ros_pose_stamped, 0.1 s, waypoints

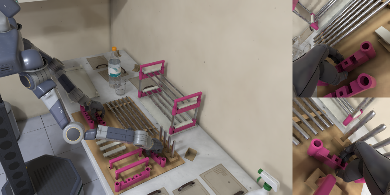R 520 -532 770, 0 0 -100, 98 18 0, 17, tips 16 32 124, 24 64 125, 6 64 125, -10 40 62, -21 39 56. L 400 -124 770, 0 0 -100, -100 7 0, 17, tips 16 -31 124, 23 -63 125, 7 -63 125, -10 -40 62, -21 -39 56. Base. Camera -92 -1253 1868, 48 63 -61, 82 -57 6
right_pose: {position: {x: 0.5201, y: -0.5322, z: 0.7696}, orientation: {x: 0.642, y: 0.767, z: 0.002, w: 0.001}}
right_gripper: {position: 0.0168}
right_thumb: {thumb_x: 0.0155, thumb_y: 0.0319, thumb_z: 0.1239}
right_index: {index_x: 0.0238, index_y: 0.0638, index_z: 0.1251}
right_middle: {middle_x: 0.0061, middle_y: 0.0637, middle_z: 0.1249}
right_ring: {ring_x: -0.0095, ring_y: 0.0402, ring_z: 0.0617}
right_little: {little_x: -0.0207, little_y: 0.0393, little_z: 0.0560}
left_pose: {position: {x: 0.4001, y: -0.1240, z: 0.7698}, orientation: {x: 0.683, y: -0.731, z: -0.002, w: 0.001}}
left_gripper: {position: 0.0168}
left_thumb: {thumb_x: 0.0156, thumb_y: -0.0309, thumb_z: 0.1239}
left_index: {index_x: 0.0233, index_y: -0.0629, index_z: 0.1252}
left_middle: {middle_x: 0.0068, middle_y: -0.0625, middle_z: 0.1248}
left_ring: {ring_x: -0.0099, ring_y: -0.0400, ring_z: 0.0625}
left_little: {little_x: -0.0209, little_y: -0.0392, little_z: 0.0563}
base: {forward: 0.0000, left: 0.0000, turn_left: 0.000}

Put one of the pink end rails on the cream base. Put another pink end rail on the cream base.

right_pose: {position: {x: 0.5203, y: -0.5322, z: 0.7722}, orientation: {x: 0.645, y: 0.764, z: -0.001, w: -0.002}}
right_gripper: {position: 0.0030}
right_thumb: {thumb_x: 0.0173, thumb_y: 0.0498, thumb_z: 0.1177}
right_index: {index_x: 0.0225, index_y: 0.0545, index_z: 0.1223}
right_middle: {middle_x: 0.0062, middle_y: 0.0538, middle_z: 0.1210}
right_ring: {ring_x: -0.0095, ring_y: 0.0402, ring_z: 0.0587}
right_little: {little_x: -0.0199, little_y: 0.0388, little_z: 0.0546}
left_pose: {position: {x: 0.4002, y: -0.1228, z: 0.7721}, orientation: {x: 0.679, y: -0.734, z: 0.000, w: 0.001}}
left_gripper: {position: 0.0025}
left_thumb: {thumb_x: 0.0173, thumb_y: -0.0499, thumb_z: 0.1173}
left_index: {index_x: 0.0219, index_y: -0.0537, index_z: 0.1225}
left_middle: {middle_x: 0.0061, middle_y: -0.0527, middle_z: 0.1209}
left_ring: {ring_x: -0.0099, ring_y: -0.0401, ring_z: 0.0601}
left_little: {little_x: -0.0204, little_y: -0.0399, little_z: 0.0551}
